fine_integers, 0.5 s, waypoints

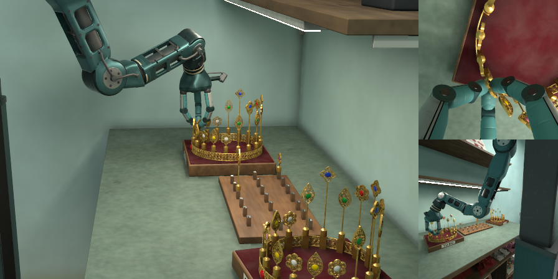R 436 253 103, 8 -6 -100, -15 -99 5, 1, tips 0 -8 151, 10 6 152, -6 4 151. Base. Camera 305 -1393 534, 10 95 -28, 100 -9 1
43625,25264,10292,30761,-2325,1263,136,0,-784,15117,1005,580,15204,-648,374,15099,0,0,0

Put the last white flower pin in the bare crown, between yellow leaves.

43642,25256,10175,30759,-2333,1251,2196,0,-1873,15335,1649,979,15283,-1646,892,15194,12,0,-4
